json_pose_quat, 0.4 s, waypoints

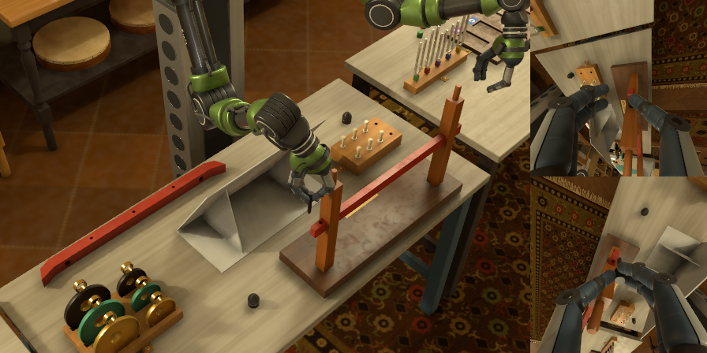R 596 -293 353, 2 5 -100, -89 -46 -4, 6, tips 0 -13 145, 12 7 144, -12 15 147. L 633 355 332, -23 -20 -95, 93 -33 -15, 28, tips 0 23 145, 12 -22 146, -12 -22 147. Base. Camera 1314 -1160 1587, -49 49 -72, 70 71 1
{"right": {"position": [0.596, -0.293, 0.353], "rotation": [0.029, -0.853, 0.521, 0.005], "gripper": 0.006, "thumb": [0.000, -0.013, 0.145], "index": [0.012, 0.007, 0.144], "middle": [-0.012, 0.015, 0.147]}, "left": {"position": [0.633, 0.355, 0.332], "rotation": [0.013, 0.800, 0.581, -0.151], "gripper": 0.028, "thumb": [0.000, 0.023, 0.145], "index": [0.012, -0.022, 0.146], "middle": [-0.012, -0.022, 0.147]}, "base": [0.000, 0.000, 0.000]}

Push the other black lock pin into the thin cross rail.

{"right": {"position": [0.606, -0.264, 0.307], "rotation": [0.082, -0.805, 0.585, 0.059], "gripper": 0.000, "thumb": [0.000, -0.003, 0.141], "index": [0.012, 0.004, 0.143], "middle": [-0.012, 0.000, 0.142]}, "left": {"position": [0.633, 0.356, 0.332], "rotation": [0.014, 0.800, 0.581, -0.152], "gripper": 0.027, "thumb": [0.000, 0.022, 0.145], "index": [0.012, -0.021, 0.147], "middle": [-0.012, -0.022, 0.146]}}
